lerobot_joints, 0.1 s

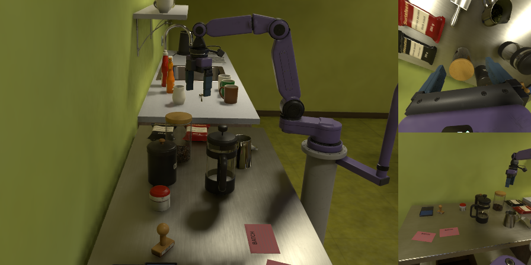R joints 45 -15 11 87 0 82 -40, 399 -268 274, 0 1 -100, -17 99 1, 94. Camera 1043 936 632, -44 -82 -36, -88 47 3
{"j1.pos": 44.6, "j2.pos": -14.5, "j3.pos": 10.7, "j4.pos": 87.2, "j5.pos": 0.4, "j6.pos": 82.1, "j7.pos": -40.0, "grip.pos": 100}

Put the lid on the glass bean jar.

{"done": true}
